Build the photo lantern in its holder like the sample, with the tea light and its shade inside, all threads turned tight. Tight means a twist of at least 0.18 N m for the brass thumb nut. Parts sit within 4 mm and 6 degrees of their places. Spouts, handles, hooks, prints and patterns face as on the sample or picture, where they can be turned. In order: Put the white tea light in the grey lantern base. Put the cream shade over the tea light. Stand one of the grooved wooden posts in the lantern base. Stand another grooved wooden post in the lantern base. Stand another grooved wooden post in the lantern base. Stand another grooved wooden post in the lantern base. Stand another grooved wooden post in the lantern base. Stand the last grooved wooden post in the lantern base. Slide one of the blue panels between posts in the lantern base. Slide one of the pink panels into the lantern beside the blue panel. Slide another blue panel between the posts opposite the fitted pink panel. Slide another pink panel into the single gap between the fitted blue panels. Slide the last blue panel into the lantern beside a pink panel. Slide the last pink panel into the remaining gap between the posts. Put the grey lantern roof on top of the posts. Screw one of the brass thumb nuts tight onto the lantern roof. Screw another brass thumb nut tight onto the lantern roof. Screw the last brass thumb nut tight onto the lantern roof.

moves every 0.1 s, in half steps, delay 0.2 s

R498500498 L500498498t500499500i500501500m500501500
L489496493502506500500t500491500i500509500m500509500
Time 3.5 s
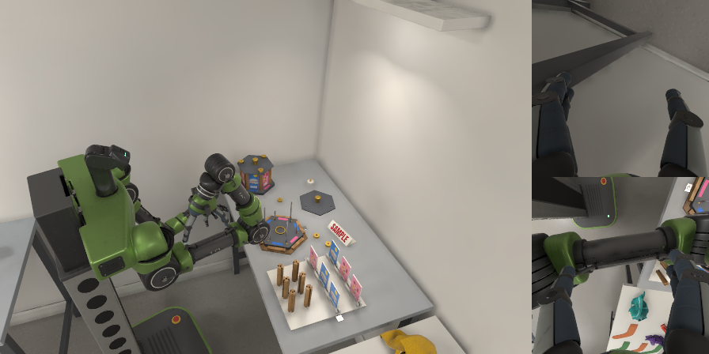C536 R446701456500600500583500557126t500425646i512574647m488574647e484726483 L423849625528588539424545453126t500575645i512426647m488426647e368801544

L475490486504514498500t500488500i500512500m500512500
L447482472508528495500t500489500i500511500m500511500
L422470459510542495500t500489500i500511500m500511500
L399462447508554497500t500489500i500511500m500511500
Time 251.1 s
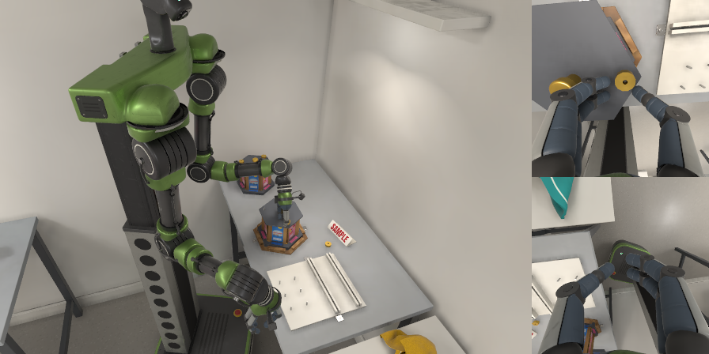C536 R493736392490599497406489467016t500483645i512516646m488516647e422702444 L514747514500600500516500401029t500524646i512478647m488478647e427702547

L573500508
L557500527t500501500i500507498
L525498538t500501500i500504499
L475498532i500501500m500506499
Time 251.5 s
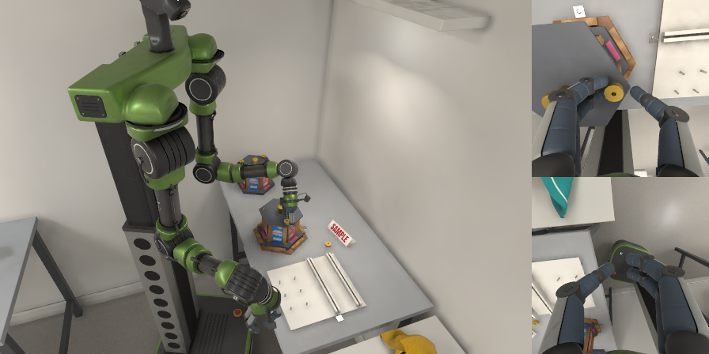C536 R494736392489599497406489466016t500483645i512516646m488516647e422702444 L524747514500600500516500401030t500523645i512477647m488474647e437703546

L437498516m500502500
L427498492
L437500471
L479500466t500494499
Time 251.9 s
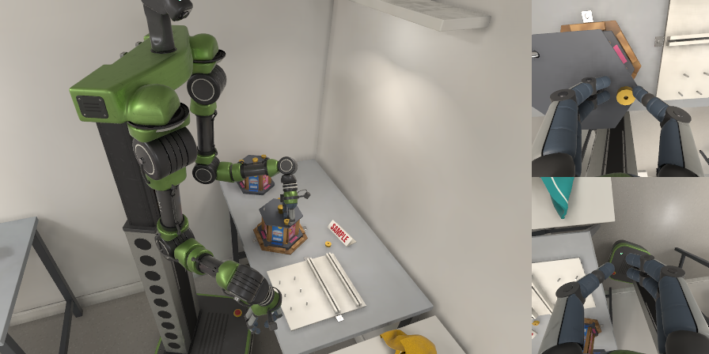C536 R494736391489599497406489467016t500483645i512516646m488516647e422702444 L518747517500600499516499401033t500528646i512478647m488478647e430702546

L521500468
L559500487t500499500
L573500508
L555498527i500507498
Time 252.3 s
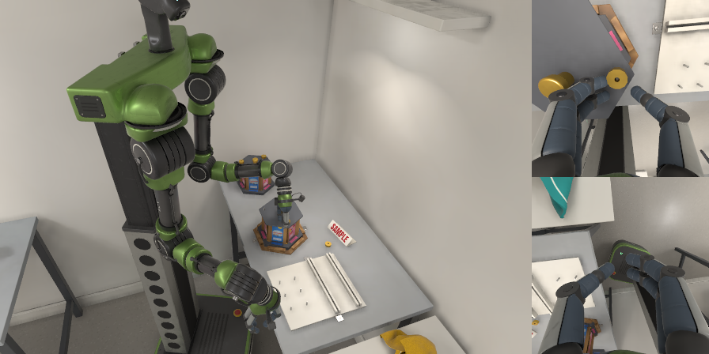C536 R494736392490599497406489466016t500483645i512516646m488516647e422702444 L518747512500600500516500401031t500523645i512472648m488478647e432702547

L525498538i500504499
L477498532i500501500m500505498
L439498515m500502499
L427498492
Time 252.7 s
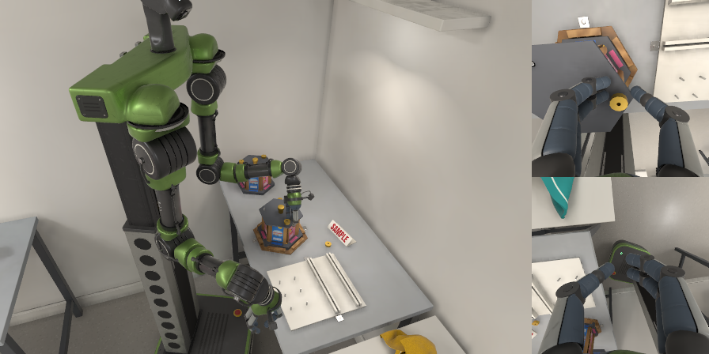C536 R494736392489599497406489467016t500483645i512516646m488516647e422702444 L524747517500600499516500401028t500523645i512478646m488478647e436703545

L437500471m500499500
L477500466t500494499
L521500468
L559500487t500499500
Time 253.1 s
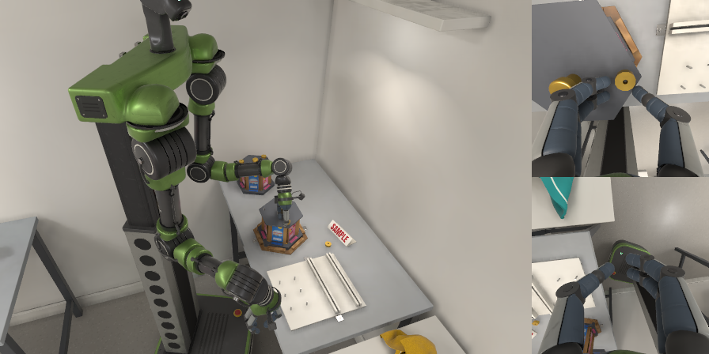C536 R493736392490599497406489467016t500483645i512516646m488516647e422702444 L514747514500600500516500401029t500524646i512478647m488478646e428702547

L573500508
L555500527i500507498
L525498538m500505500
L475498532i500501500m500506500
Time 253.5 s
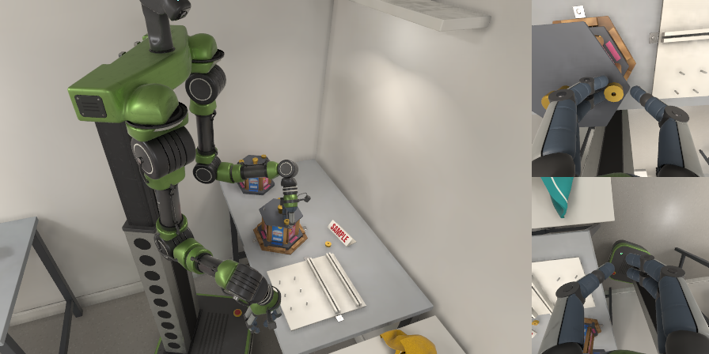C536 R494736392489599497406489466016t500483645i512516646m488516647e422702444 L524747514500600500516500401030t500523646i512477647m488474647e437703546

L439498517m500502500
L427498492
L437500471
L477500464
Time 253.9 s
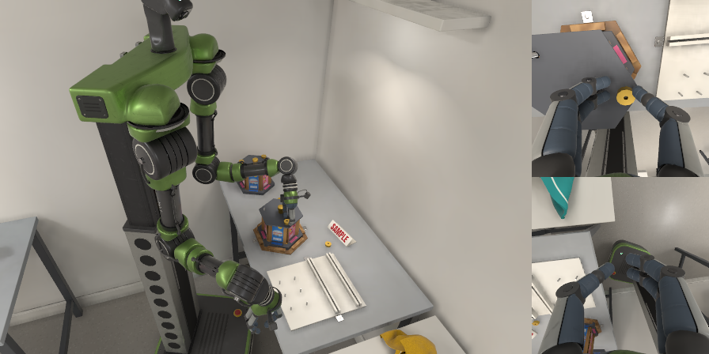C536 R494736391489599497406489467016t500483645i512516646m488516647e422702444 L519747517500600499516499401033t500528647i512478647m488479647e430702546

L521500468t500497499
L559500487
L573500510
L555500527t500501500i500507498
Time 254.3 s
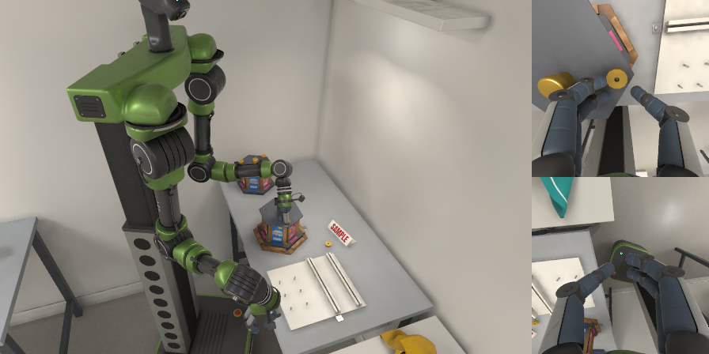C536 R493736392490599497406489466016t500483645i512516646m488516647e422702444 L518747512500600500516500401030t500523645i512472648m488478647e432702547

L525498538t500501500
L475498530i500501499m500505498
L439498515m500502499
L427498492i500499500
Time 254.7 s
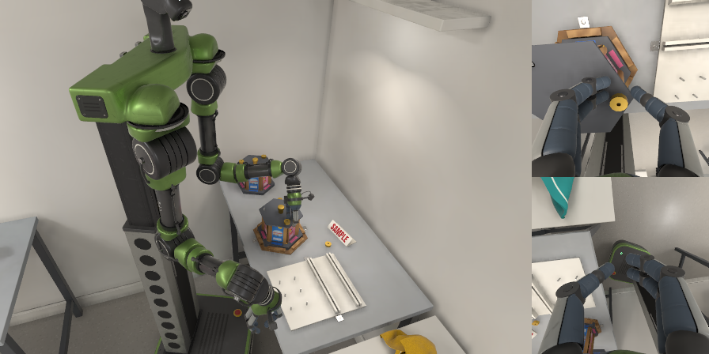C536 R494736392489599497406489467016t500483645i512516646m488516647e422702444 L524747517500600499516500401028t500523645i512479646m488478647e436703545

L437500473m500499501
L477500466t500494499
L521500468
L559500487t500499500
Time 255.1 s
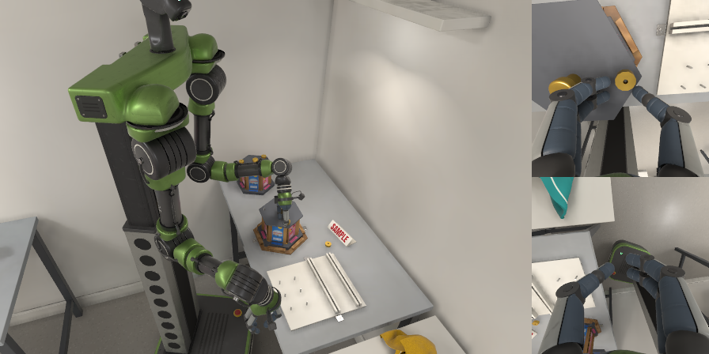C536 R493736392490599497406489467016t500483645i512516646m488516647e422702444 L514747514500600500516500401029t500524645i512478646m488478647e427702547

L573500508i500503500
L555500527i500507499
L525498538m500505499
L477498532i500501500m500506498
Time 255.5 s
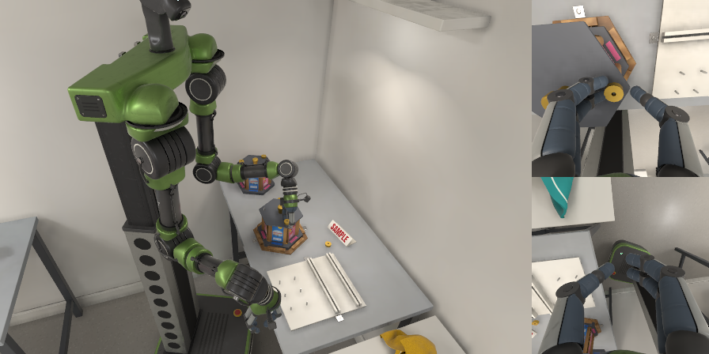C536 R494736392489599497406489466016t500483645i512516646m488516647e422702444 L524747514500600500516500401031t500523645i512477647m488474648e437703546

L439498515m500502499
L427498492
L437500471
L477500466t500494499
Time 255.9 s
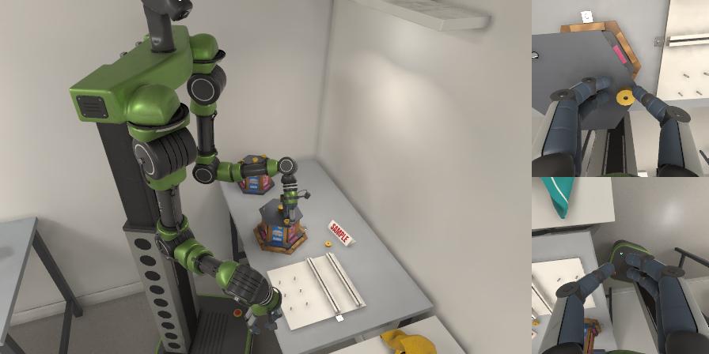C536 R494736391489599497406489467016t500483645i512516646m488516647e422702444 L519747517500600499516499401033t500528646i512478647m488479646e430702546

L521500468
L559500487t500499500
L573500508
L555500527i500507498
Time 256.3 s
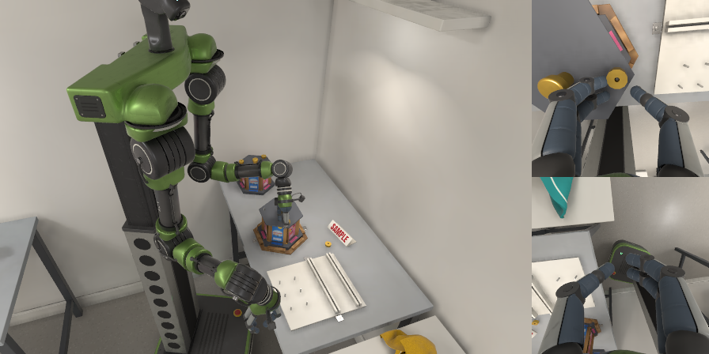C536 R493736392490599497406489466016t500483645i512516646m488516647e422702444 L518747512500600500516500401030t500523646i512472648m488479646e432702547

L525498538i500504499
L475498532i500501500m500506499
L443498517m500502500
L453498494
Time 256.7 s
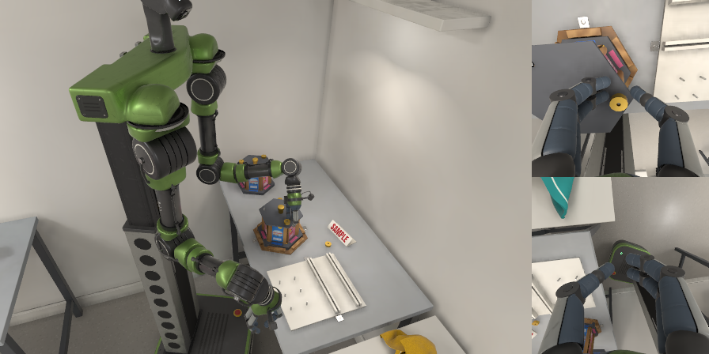C536 R494736392489599497406489467016t500483645i512516646m488516647e422702444 L524747517500600499516500401028t500523646i512478646m488478646e436703545

L482500477m500499500
L500500480
L507500489t500496499
Lt500499499
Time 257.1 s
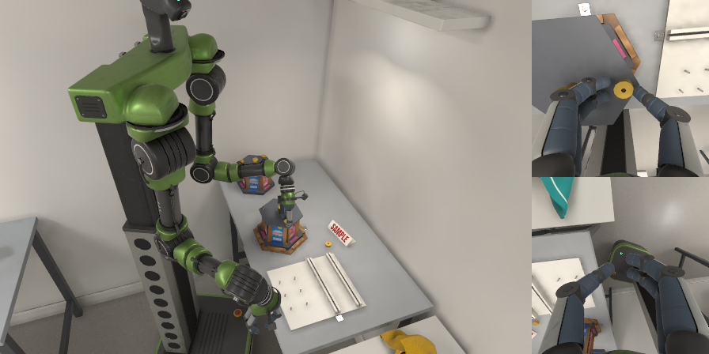C536 R494736392490599497406489467016t500483645i512516646m488516647e422702444 L519747515500600500516500401029t500524646i512478647m488478646e432702546

hold
Lt500501500
hold
hold
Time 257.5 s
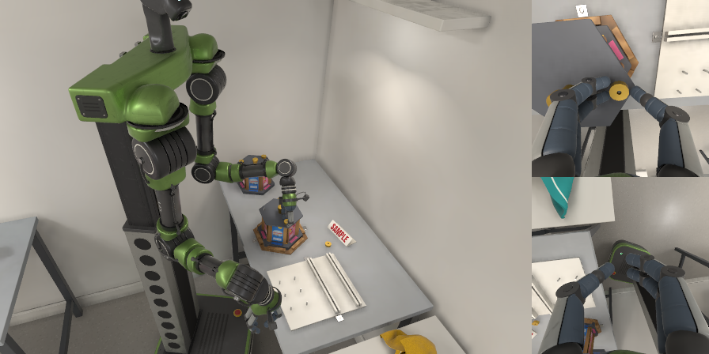C536 R494736392489599497406489467016t500483645i512516646m488516647e422702444 L520747514500600500516500401028t500523645i512478647m488478646e433702546

L493498489500490500500
L494500482500478500500
L515500491500470500500
L539500509500468500500m500501500
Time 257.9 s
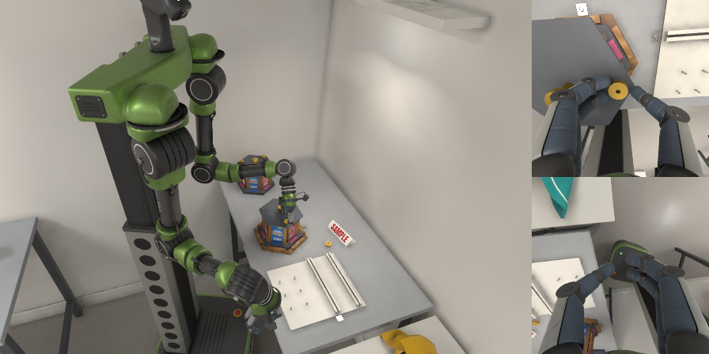C536 R494736392489599497406489467016t500483645i512516646m488516647e422702444 L520747513500600500521500402029t500523645i512477647m488477646e432702547

L539500529500466500500
L522498540500466498500m500505499
L483498532500466498500m500506499
L449500510500468500500
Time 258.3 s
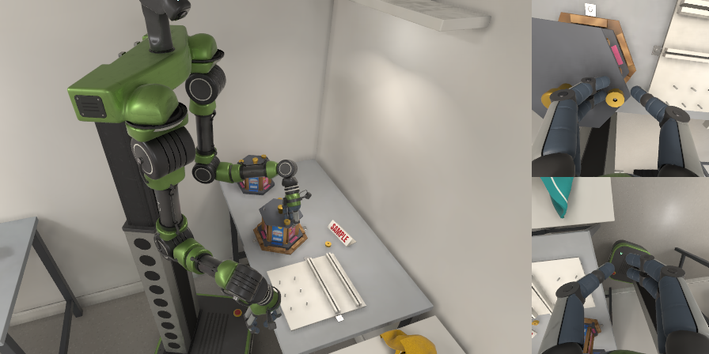C536 R494736392489599497406489467016t500483645i512516646m488516647e422702444 L525747516500600500540500408029t500523645i512478647m488476647e433702546

L434500480500468500500m500501500
L444498457500468500500m500499500
L474500452500468500500t500496499
L511498463500468500500t500495499
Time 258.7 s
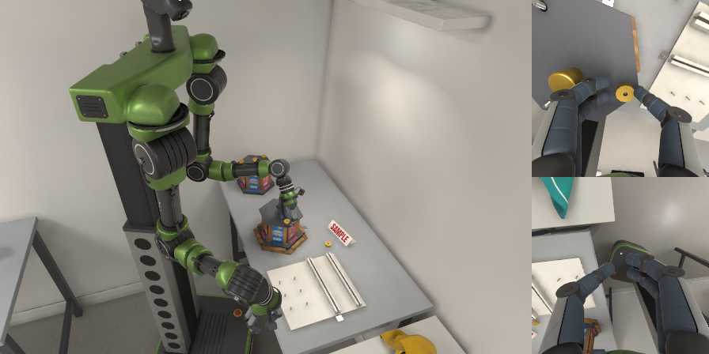C536 R494736392489599497406489467016t500483645i512516646m488516647e422702444 L517747515500600500557500418032t500527646i512478647m488479646e423701549

L546500494500466500500t500498500
L556500523500466500500
L533500529500462498500i500505499
L500500520500460498500t500501500i500508498
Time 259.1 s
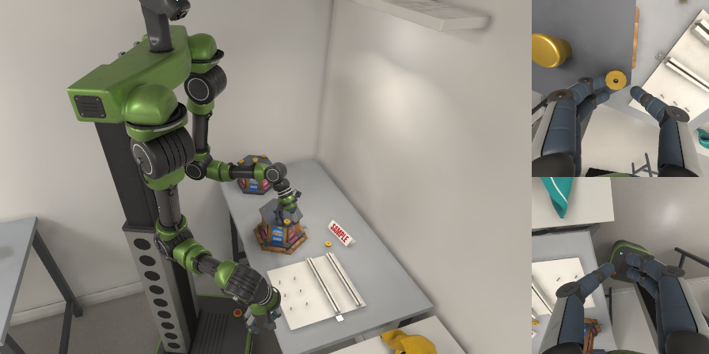C536 R494736392490599497406489467016t500483645i512516646m488516647e422702444 L521747512499600500572500431031t500523645i512472648m488478646e427701549

L487498509500466498500i500507498m500506499
L486498505500476500500t500496500i500502499m500502499
Lt500495500i500499500m500499500
L496500500500498500500t500495500
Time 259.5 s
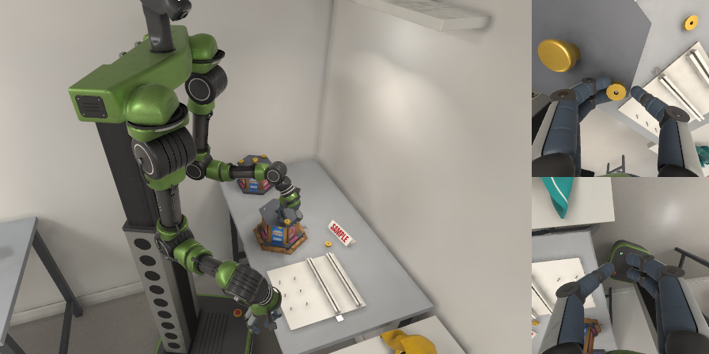C536 R494736392489599497406489467016t500483645i512516646m488516647e422702444 L521747515500600499585500447028t500523645i512479646m488477647e424701550

L498500500500504500500m500501500
L498500500500506500500t500495498i500504499m500506499
Lt500488495i500511497m500512497
Lt500480491i500517495m500517495
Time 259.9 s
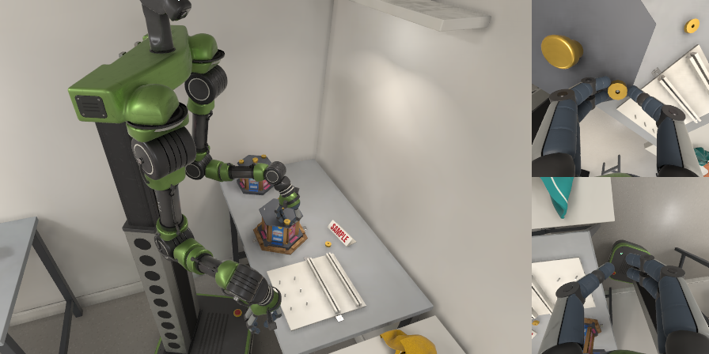C536 R494736392489599497406489467016t500483645i512516646m488516647e422702444 L521747514500600499585500447023t500518645i512479646m488477646e424701551

Lt500483492i500513496m500514495
Lt500482492i500513496m500515495
hold
Lt500482492
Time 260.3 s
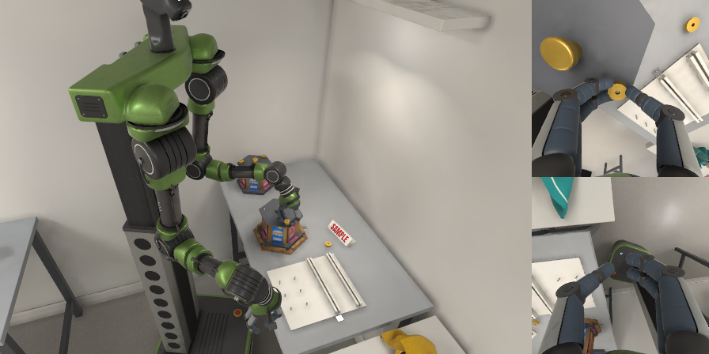C536 R494736392489599497406489467016t500483645i512516646m488516647e422702444 L521747515500600499584500446017t500515644i512483645m488480646e424701550

L496498500500510500500t500481491i500514495m500516494
L496498500500530498500
L496498500500548498500t500480491i500515495m500517494
L496498500500562498500
L496498500500568500500
L496498500500572500500
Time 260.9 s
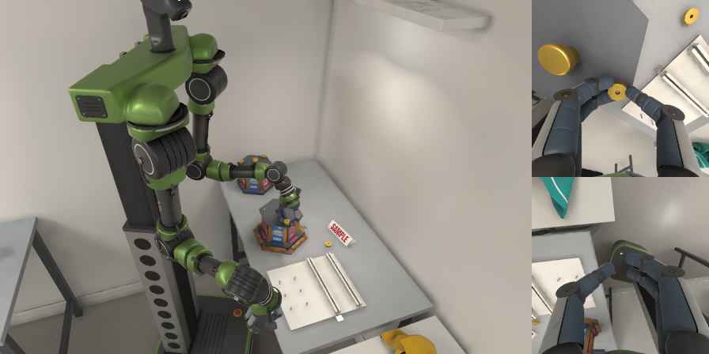C536 R494736392489599497406489467016t500483645i512516646m488516647e422702444 L521747514500600500573500432017t500515644i512483645m488480646e425701549

L496498500500572500500
L496498500498572500500
L496498502498572500500
L496498502498572500500
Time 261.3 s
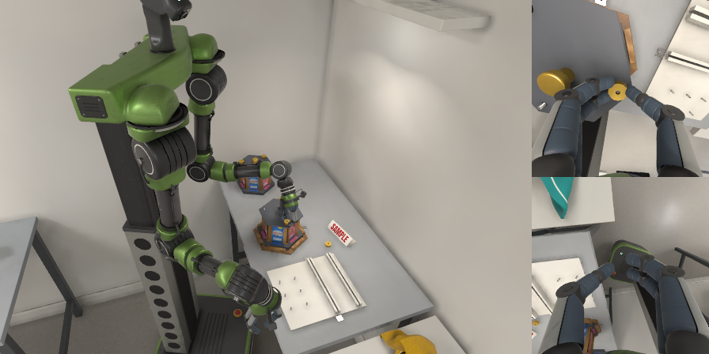C536 R494736392489599497406489467016t500483645i512516646m488516647e422702444 L520747514500600500539500408017t500516644i512483646m488480646e430702547

L496498502500574500500
L494498503500572500500
L494498505500572500500
L496498504500572500500
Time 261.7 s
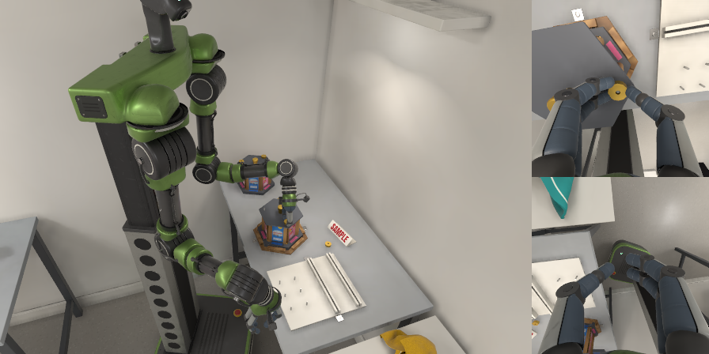C536 R494736391489599497406489467016t500483645i512516646m488516647e422702444 L520747514500600500498500400017t500516644i512484646m488480646e437703546

L496498504500560500500
hold
L498498504500516502500
hold
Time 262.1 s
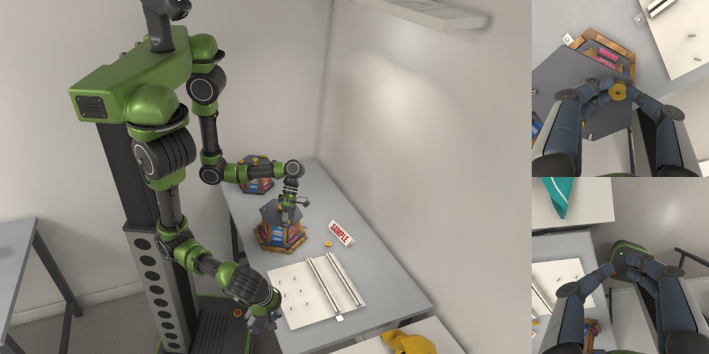C536 R494736391489599497406489467016t500483645i512516646m488516647e422702444 L520747514501600500460500408017t500516644i512484646m488481646e442703545

hold
hold
L498500502500500500500
hold
